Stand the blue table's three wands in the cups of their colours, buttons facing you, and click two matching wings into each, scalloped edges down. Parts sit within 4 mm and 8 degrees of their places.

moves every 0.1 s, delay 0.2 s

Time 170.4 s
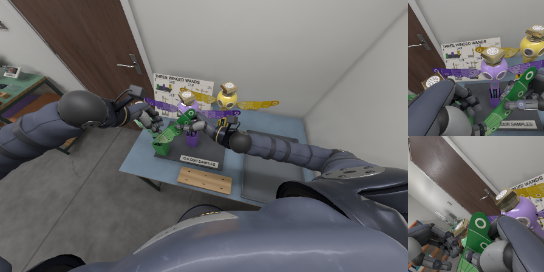C557 R480599324402513486486500599000t521542624i524555627m506551625r490542558l478540553e608603288 L464597320540591495514489402015t515468625i521438625m504438625r488438622l473435610e377569262 E484557

L508515497t500495500i500505500m500505500r500506500l500506500
L504509498t500495500i500505500m500505500r500506500l500506500
L501504499t500494500i500506500m500505500r500506500l500506499
Lt500497500i500503500m499500500r500505500l500505499
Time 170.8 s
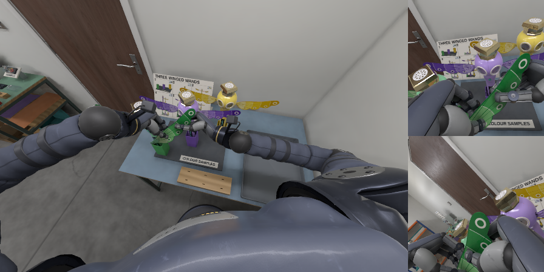C557 R480599324402513486486500599000t521542624i524555627m506551625r490542558l478540553e607603288 L467605318541591496514489402003t515462625i521445626m504444625r488444622l473443610e379574262 E484557

Lt501485494i499508496m500502498
Lt503472486i498515492m500505496
Lt505464479i498520489m501508495r501506497
Lt505467481r501507496
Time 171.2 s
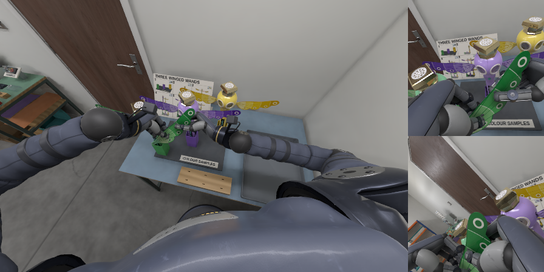C557 R480599324402513486486500599000t521542624i524555627m506551625r490542558l478540553e608603288 L468605318541591496514489402000t515458624i521446626m504447624r488449622l473448609e379575262 E484557

Li499522489m501508496l500501500
L500500500r501506497
Li498521490
hold
Rt498503499m500498499
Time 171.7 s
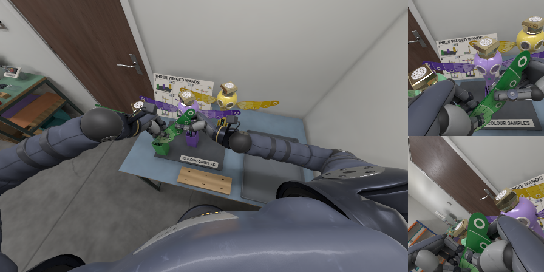C557 R480599324402513486486500599000t521542624i524555627m506551625r490542558l478540553e608603288 L468605318541591496514489402000t516457624i521446625m505448624r488450621l473449609e379575262 E484557

Rt499501500i500499500m500499500
Rt500499500i500501500m500501500
Rt500498500i500502500m500502500
Rt500497500i500505500m500504500
Rt500496500i500505500m500505500
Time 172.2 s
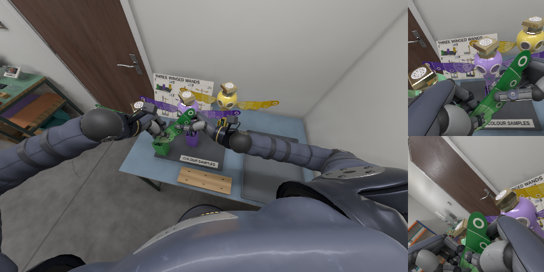C557 R480599324402513486486500599000t521540624i524556627m506552625r490542558l478540553e608603288 L468605318541591496514489402000t516457624i522446625m505448624r488450622l473449609e379575262 E484557

Rt497488500i499513500m500512500r500498503l500499502
Rt496490500i499508499m500511500r500498504l500499504
Rt495493500r500499502 Lt502468482i497522489
Rt497497500i500500499r500500502l500500503
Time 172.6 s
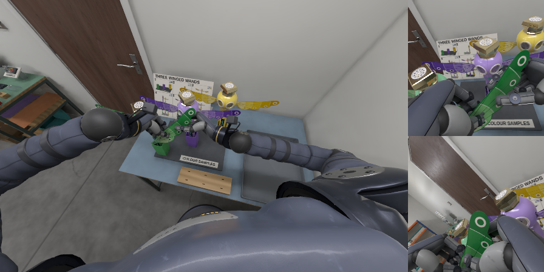C557 R480599324402513486486500599016t520532624i524566627m506561625r490541560l478540554e608603288 L468605318541591496514489402000t516457624i522446626m505448624r488450621l473449609e379575262 E484557

Ri500499499r500500502l501500502
Rt499499500
Rr500500502l501500502
Rr500500502
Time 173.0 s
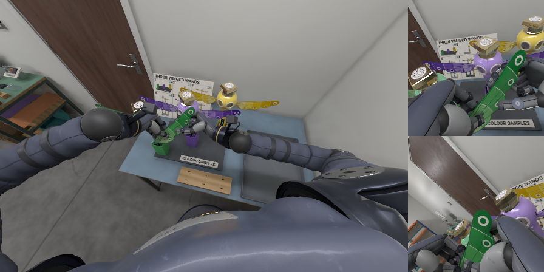C557 R480599324402513486486500599024t516528624i523566625m506566625r490541563l478539558e608603288 L468605318541591496514489402000t516456624i520446626m505448624r488452621l473449609e379575262 E484557

Rr500500502
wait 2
R500499501499499499500
R501499501498498498500
R502498502497498497500
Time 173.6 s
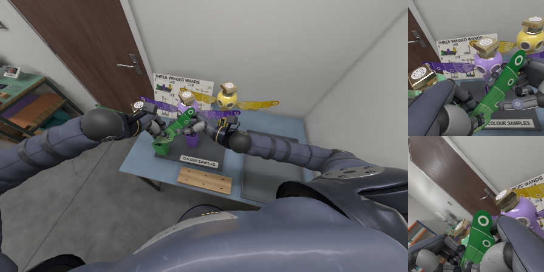C557 R480599324402513486485501599024t515527624i523566625m506566625r490541566l479539560e608603288 L468605318541591496514489402000t516456624i520445626m505448624r488452621l473449609e379575262 E484557

R503497503496497495500
R505496504494496493500
R506497505493496492500e508462523 Li499523488m499507497r500504498
R505497506493496492500
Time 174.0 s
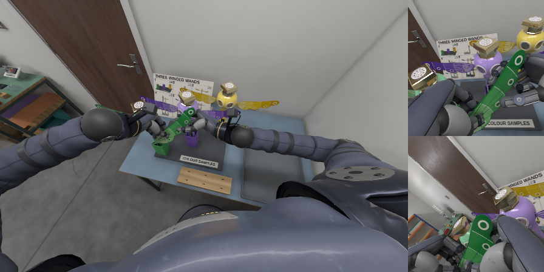C557 R481598324403516482482505598024t515527624i523566625m506566625r490541566l479539560e609596294 L468605318541591496514489402000t516456624i520445626m505448624r488452621l473449609e379575262 E484557

R505496506493495492500
R505496505493495492500
R505496505494496493500 Lm501506497
R505497505494496493500
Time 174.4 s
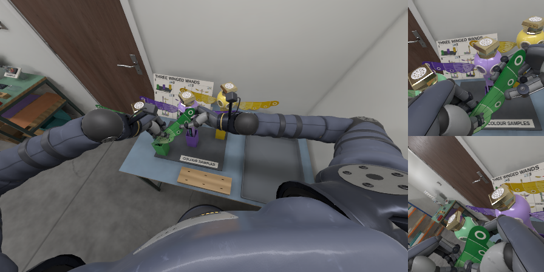C557 R483598326407525473478518596024t515527624i523566625m506566625r490541566l479539560e612581303 L468606318541591496514489402000t515457624i520446625m503448624r487452621l473449609e379575261 E484557

R504497504495496494500
R503497503496497496500
R502498501
R501499500499499499500 Lt502469482
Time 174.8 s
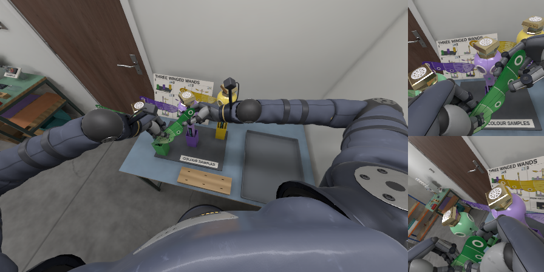C557 R485596328412532465474530592024t515527624i523566625m506566625r490541566l479539560e613569308 L468606318541591496514489402000t515457624i520446625m503448624r487452621l473449609e379575261 E484557

hold
hold
hold
R500500498503501500500t500505500i500496500m500496500
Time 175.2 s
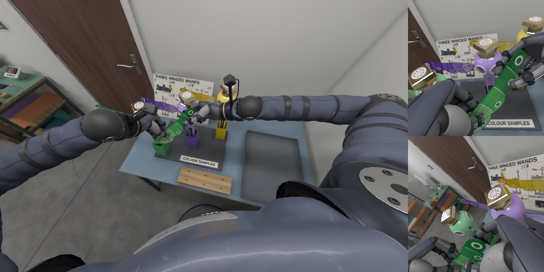C557 R486596328413532463473532591024t515527624i523566625m506566625r490541566l479539560e613566308 L468606318541591496514489402000t515457623i520446625m503448624r487452621l473449609e379575262 E484557

R501500497506502500500
Ri500496500m500496500
Rt499504500i500496500m500496500
Rt499504500i500496500m500496500
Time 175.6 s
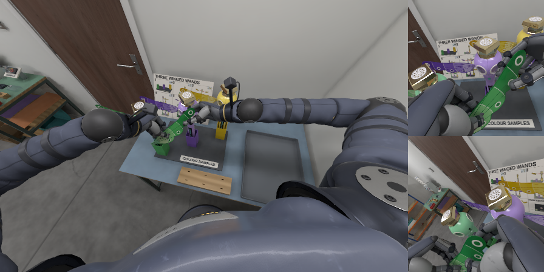C557 R486596328412534466475527593016t516532624i523563625m506563625r490541566l479539560e613568307 L468606318541591496514489402000t515457623i520446625m503448624r487452621l473449609e379575261 E484557

R500500500t500504500i500496500m500496500 Lt501469483i499523488
Rt500504500i500496500m500496500
Rt500504500i500496500m500496500
Rt500504500i500495500m500495500
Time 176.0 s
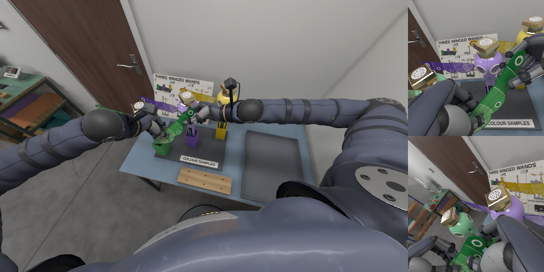C557 R486596328412534467475527593007t515536624i523558625m506558625r490541566l479539560e613569307 L468606318541591496514489402000t515457623i520446625m503448624r487452621l473449609e379575261 E484557

Rt500505500i500495500m500495500
Rt500502500i500498500m499500500
Rt501514494i499495497m499495496r500500499l500500499
Rt503527487i497489494m499488493r500500497l500500497
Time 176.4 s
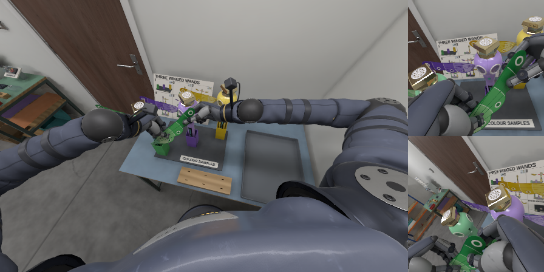C557 R486596328412534467475527593000t515539625i524554626m507553625r490541566l479539560e613569307 L468606318541591496514489402000t515457623i520446625m503448624r487452621l473449609e379575262 E484557

Rt505534480i496483491m499484490
Rt505532482r500500497l501500497 Lt500476488i499518491m501504498r501503499
Rt505532482m498484491r500500497 L500499500t500491497i500506498m500501500r500501500
Ri500482491l501501498 L499498500t500501500i498499500m500499500r500499500l500499500
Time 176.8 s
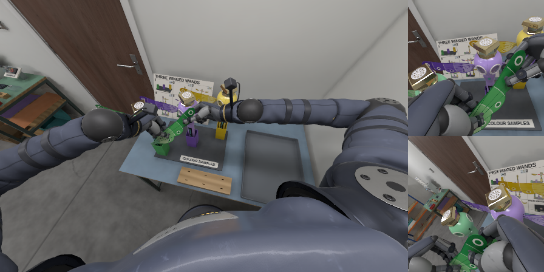C557 R486596328412534466475527593000t515543623i520553625m506553624r490540563l479539557e613569307 L468606318541591496514489402000t515457623i521446625m503448624r487452621l473449609e379575262 E484557

Rr500500497l500500498 L500498500t498502500i497498500m500498500r500498500l500498500
Lt499503500i499497500m500497500r500496500l500496500
Rt503532482i495485493r500501497l500500498 Lt499504500i499496500m499496500r500495500l500495500
L500499500t500513500i499489499m500488500r500484501l500489500
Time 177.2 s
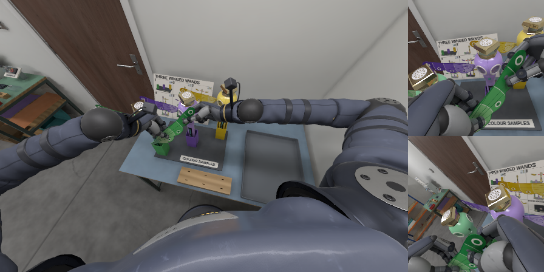C557 R486596328412534467475527593000t516543623i525552624m507553624r490540560l479540555e613569307 L468605318541591496514489402000t516459624i521444626m503447624r487450621l473448609e379575262 E484557

Ri493488494l500501498 L498497500t500515501i500487500m500486501r500481501l499483501
Rm497483489r499501499 L496492501t500512500i501491500m501488501r500486500
L492485502i501496500l500491500
Ri494486494r500501499l500501499 L487479503t500503500
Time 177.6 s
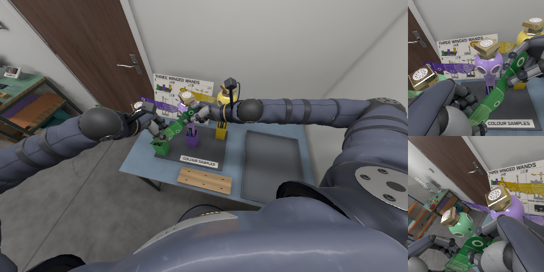C557 R486596328412534467475527593000t516542624i527551624m508553625r490541557l479540552e613569307 L467604318541591496514489402026t515473624i520431625m503433625r487432622l472433610e379575261 E484557

L478476504501500501500
R500500500 L468475505503500501500r501499500l500499500
R499503502501499503500 L456479504504502502500
R499507505502498506500 L447485503506505503500e479483454
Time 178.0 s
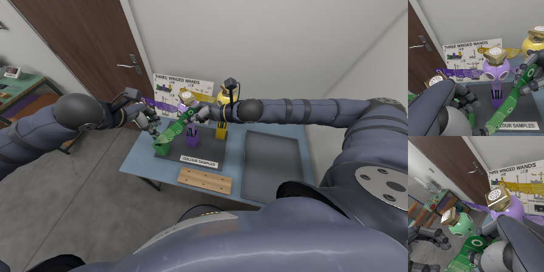C557 R486596328412534466475527593000t515542624i527551625m506553624r490542556l478541551e613569307 L459595320540592497514491401033t515477624i521429625m504429625r487429622l473427609e376570259 E484557

R500514509504498510500t505533481i492486492m498483490r499501500 L442491505507507505500e482484452
R502520511506498513500 L442495508507509507500
R505522510507501514500 L448500514506511508500
R507522509507503513500 L455504521506512508500
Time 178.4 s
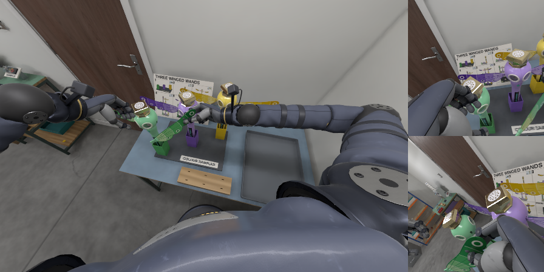C557 R486599330410527466471522593000t515542624i528550624m507553624r490543556l478541551e614572306 L439590322536593502508499400033t515477624i521429625m504429625r488428622l473427609e368563241 E484557

R508519507507507510500 L462508527506512508500
R507514505506511507500 L469513532505512507500
R508511502506514505500 L475517535504513507500
R509508501506519502500 L484521540504514508500
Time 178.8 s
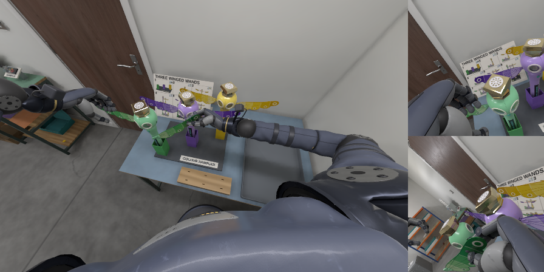C557 R488608334405514471472506596000t515542624i527550624m507553625r489543556l478541551e613591294 L418591331525597505490508401033t515477624i521429625m504429625r488428622l473427609e366562234 E484557

R511504500505523499500e478550434 L493524543504514508500
R512499498502526496500t506534481i492486493e473542438 L502525537504512506500
R509493497500526494500e466535446 L506522526503509504500e511508524
R502490497498522493500e462529461 L505516513
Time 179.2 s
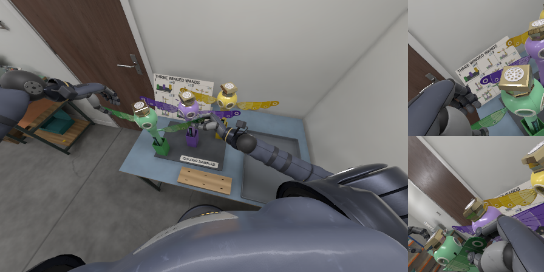C557 R493611336401514503502496600000t515542624i527550624m507553625r489543556l478541551e608612270 L411601350516599506467511406033t515477624i521429625m504429625r488428622l473427609e371567248 E484557

R495491497497517494500 L503509504501501501500
R489494499498510497500t507534481i492485492 L501506500
R487498502499504499500
R489500503
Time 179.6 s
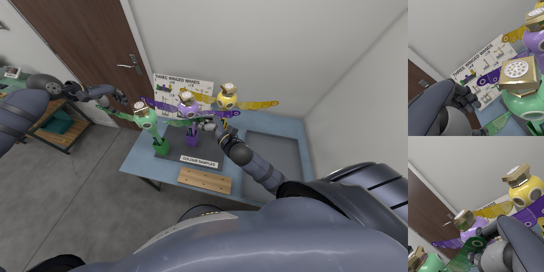C557 R494609336407523529529497596000t516542624i527550624m507553625r489543556l478541551e592624252 L412607356514599507461512409033t515477624i521429625m504429625r488428622l473427609e374570255 E484557

R493500502500501500500
hold
R499500499
hold
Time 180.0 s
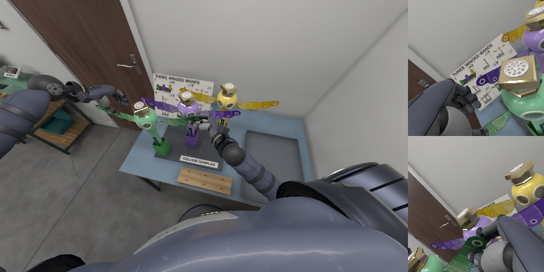C557 R490609337409524533533498594000t516542624i526551624m507553625r489543556l478541551e585628252 L413608355513599507461512409033t515477624i521429625m504429625r488428622l473427609e374570254 E484557

hold
hold
hold
Ri493483491 L500500500t500498500r500501500l500501500
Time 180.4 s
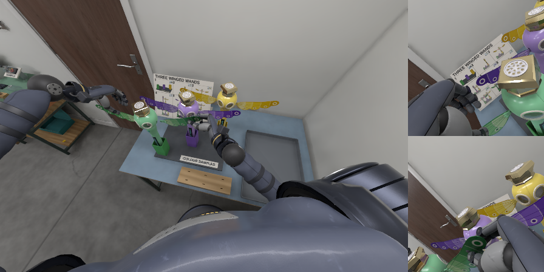C557 R490609337409524533533498594000t516542624i526551624m507553625r489543556l478541551e584628252 L413608356513599507461512409033t515477624i521429625m504429625r488428622l473427609e374570255 E484557

R499500500499500500500 L500503499t500494500i500505500m500504500r500505500l500505500
R498500500498500500500 L501508499501499500500
R498500500497500500500t508533481i496483492 L501516499t500495500i500505500m500505500r500505500l500505500
R497500501497500500500 L502521499501499500500t500495500i500505500m500505500r500505500l500505500
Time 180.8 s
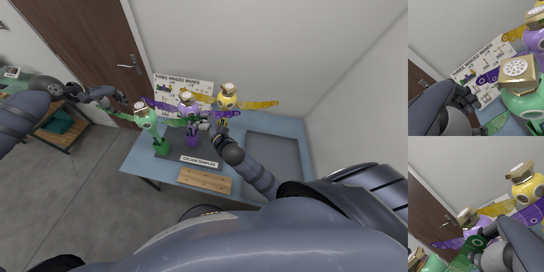C557 R489609337409525533533499594000t515542624i523552625m507553624r489543556l478541551e584628252 L413609355513599507461512409027t515474625i521432625m504432625r488431622l473430609e374570255 E484557

R497500501496501500500 L502522499t500496500i500505500m500505500r500505500l500505500
R497501500496501500500i498482491m498486491 L503521499t500496500i500505500m500505500r500505500l500505500
R497500500496500501500 L502516499t500495500i500505500m500505500r500505500l500505500
R497500500497500501500 L501510500t500495500i500505500m500505500r500505500l500505500
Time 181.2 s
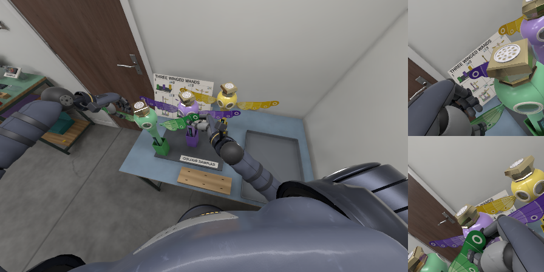C557 R488609337409526532534504594000t517543623i521554625m507551624r489543556l478541551e583628254 L413618355513599509463513408015t515468625i521438625m504438625r488438622l473436609e374574253 E484557

R498500500497500500500t505533481i496481490 L501505500t500495500i500505500m500505500r500505500l500505500
Lt500495500i500505500m500505500r500505500l500505500
R500500500499500500500 Lt500495500i500506500m500505500r500505500l500505500
Li500504500m500503500r500504500l500504500
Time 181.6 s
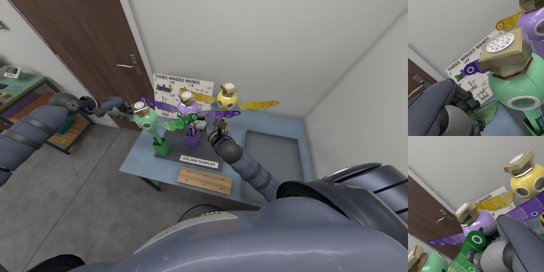C557 R487609337409527531534508594000t517543623i523553625m505551624r489543556l478541551e581629255 L414622355513599509463513408005t515463625i521444626m504443625r488443622l473442609e375576253 E484557

Lt501487494i499507496m501502498r500505500l500504500
Rt504532482i498481491 Lt503473487i499514493m501505497
Lt505465479i498520489m501507495
Lt504468482m500508496r501506497
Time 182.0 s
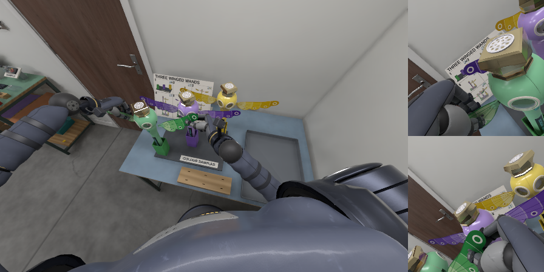C557 R487609337409527531534509594000t516543623i521554625m505551624r489543556l478541551e581629256 L414622355513599509463513408000t516459624i521446626m504448624r488450622l473448610e375576253 E484557

L500499500i497521490m500509496r501507496l500501500
hold
Lm501508496r501505497
Li498522489r501504498
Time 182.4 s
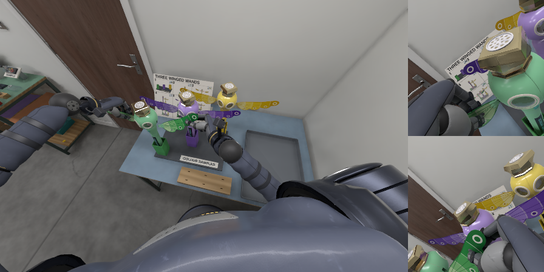C557 R487609337409527531534509594000t516543623i521554625m505551624r489543556l478541551e581629256 L414622355513599509463513408000t516457623i522446625m504448624r488451622l473449610e375576253 E484557

hold
R500500500502500500500t503532482
R501500500506499500500
R501500500510499500500e507498494
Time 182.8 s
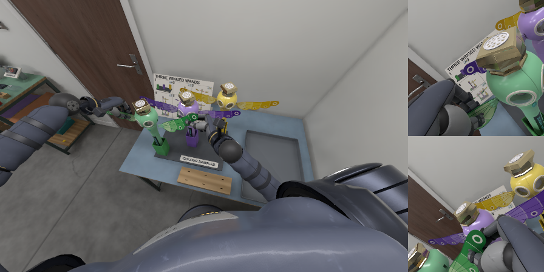C557 R487609337409527531534509594000t516543623i521554625m505551624r489543556l478541551e581629255 L414622355513599509463513408000t516457623i520446626m505449624r488452621l473449609e375576253 E484557

R501501501513498500500 L500500499500499500500
R501501501514497500500
R500501501513498500500 L499500499
R499500501511498500500 L499500499499500500500
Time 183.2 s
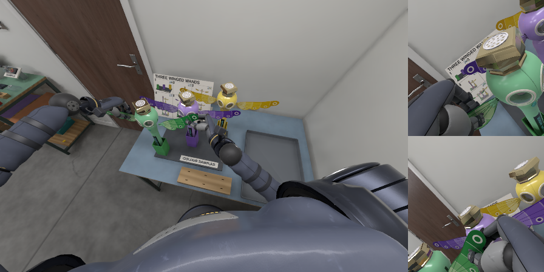C557 R487610338408522532532494595000t515543623i521554625m505551624r489543556l478541551e583628253 L414622355513599509463513408000t516457623i520446626m505449624r488452621l473449609e375576253 E484557

R499501501508499500500t502531482m500487492
R499500501505499500500
hold
Lt502469483
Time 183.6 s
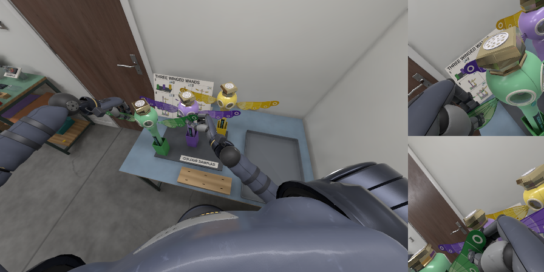C557 R487610338407518533529480594000t515543623i521554625m505551624r489543556l478541551e582629249 L414622355514599508463513408000t516457623i520446626m505449624r488452621l473449609e375576253 E484557

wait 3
Rt502531483i499480490m501486492
hold
hold
R500499500500500501500t501531483m499487492 L501500500501502500500
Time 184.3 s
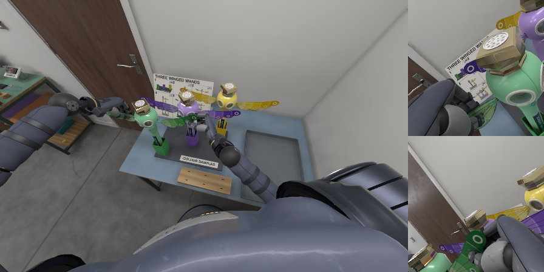C557 R487610338407518533529479593000t515543623i520554625m504551624r489543556l478541551e582629249 L414622355514599508463513408000t516457623i520446626m505449624r488452621l473449609e375576253 E484557

L501500500501505500500
R499500500500501501500 L501500499501505500500
Ri498481491m497488494 L501500499501504500500
R500500500
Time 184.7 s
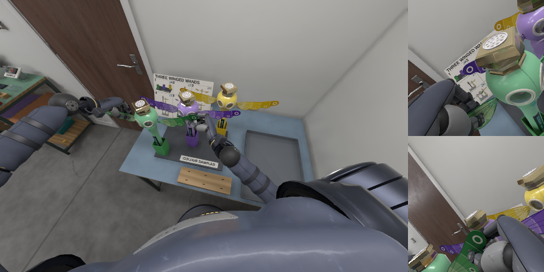C557 R487609338407517533529479593000t515543623i521553625m508551624r489543556l478541551e582629249 L414622355514599509460514409000t516457623i520446626m505449624r488452621l473449609e375576253 E484557

L500500500t502470483i499523488
Ri496484492m496486492
hold
hold
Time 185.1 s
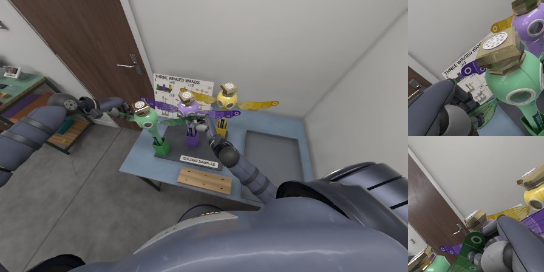C557 R487609338407516533530479593000t515542623i524552625m509553625r489543556l478541551e581629248 L414622354514599509457514411000t516457623i520446626m505449624r488452621l473449609e375576253 E484557

Ri501482491m497485491
hold
hold
R502500500496502501500
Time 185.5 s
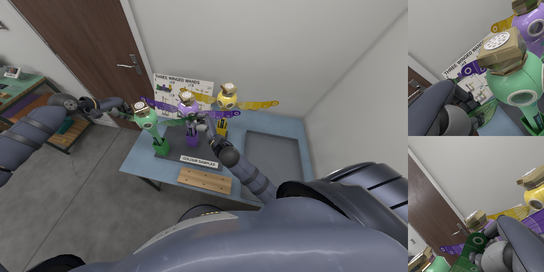C557 R486609338407516533530479593000t513543623i519552625m507553625r489543556l478541551e581629248 L414622354514599509457514411000t516457623i521446625m505449624r488452621l473449609e375576253 E484557

R503499500492503502500i498483491m499484490
R502499500490504502500
R501500501490505502500i498484492
R499499501491504502500i497487493
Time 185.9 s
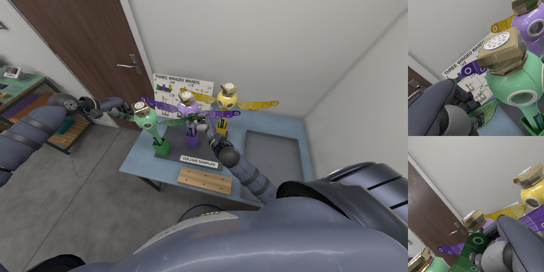C557 R487609338408517535532485593000t513543623i522552625m506553625r489543556l478541551e580629248 L414622354514599509457514411000t516457623i521446625m505449624r488452621l473449609e375576253 E484557

R498500501493503501500t504531483i498485492
hold
R500499500499501500500i496488494m496482489
hold
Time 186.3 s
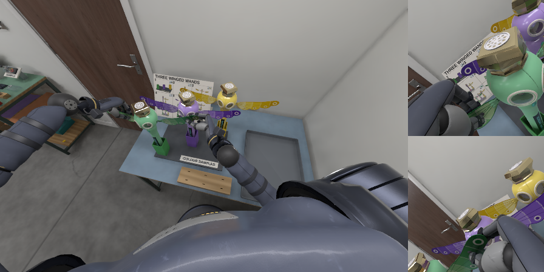C557 R487609339409519538538498592000t513543623i524551624m508554625r489543556l478541551e577630248 L414622354514599509457514411000t516457623i521446625m505449624r488452621l473449609e375576253 E484557

hold
hold
R501500499497501500500
R502500499493502500500t505531483i497487493e501500506
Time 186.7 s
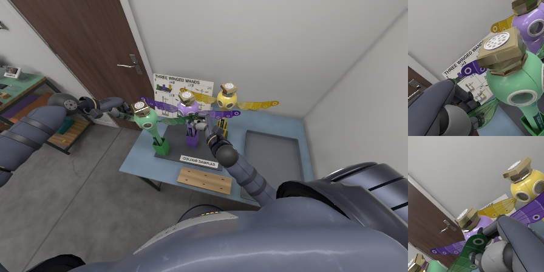C557 R487609339410520538539499592000t513543623i523551624m507554625r489543556l478541551e576630248 L414622354514599509457514411000t516457623i521446625m505449624r488452621l473449609e375576253 E484557

R501499499492502500500
R500499500492502500500
R499500500493502500500t506531483i494490495m497481488
R498500499494501500500
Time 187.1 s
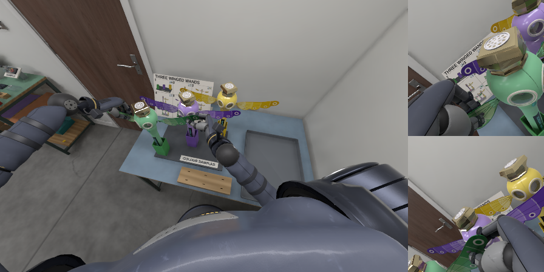C557 R488609339411522539541505591000t513543623i525550624m507554625r489543556l478541551e576631250 L414622354514599509457514411000t516457623i521446625m505449624r488452621l473449609e375576253 E484557

hold
Rt507531483i497485493 Lt501470484m500507496
hold
hold
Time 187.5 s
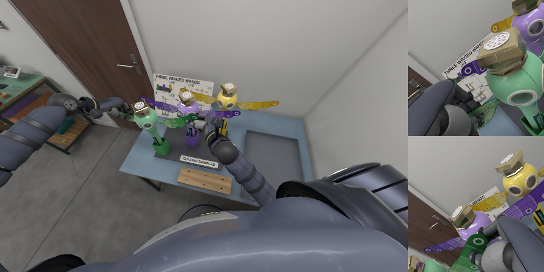C557 R487609338411526538543514589000t512543623i522552624m506554625r489543556l478541551e573631251 L414622354514599509457514411000t516457623i521446625m505449624r488452621l473449609e375576253 E484557

Rt507531483i495487494
hold
hold
R500500501501499500500
